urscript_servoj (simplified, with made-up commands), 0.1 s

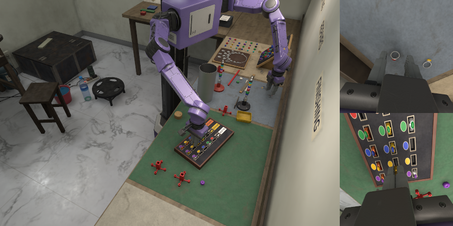R joints 97 46 46 55 -41 -74 -77, 592 -463 74, 0 0 -100, 99 14 0, 5. L joints 99 23 46 72 -49 -65 -56, 583 185 47, 0 0 -100, -92 39 0, 38. Torso joints 802. Base. Camera 1039 -968 930, -56 44 -70, 63 78 -1
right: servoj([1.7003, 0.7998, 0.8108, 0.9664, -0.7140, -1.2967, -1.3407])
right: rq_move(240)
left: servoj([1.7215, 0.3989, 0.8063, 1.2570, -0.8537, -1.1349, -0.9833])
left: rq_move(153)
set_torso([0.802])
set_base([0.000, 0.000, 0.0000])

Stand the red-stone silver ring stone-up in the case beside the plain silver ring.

right: servoj([1.6894, 0.7999, 0.8130, 0.9673, -0.7216, -1.2827, -1.3438])
right: rq_move(254)
left: servoj([1.7034, 0.4038, 0.8208, 1.2512, -0.8750, -1.1335, -0.9780])
set_torso([0.803])
